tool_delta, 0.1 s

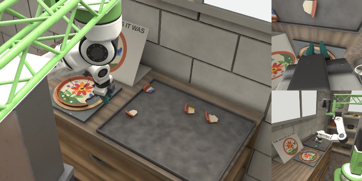R -120 1030 1204, 11 95 28, -36 30 -88, 23. Base. Camera 1970, 0 63 77, 100 -1 0

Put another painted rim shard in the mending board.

R556503503500511530500
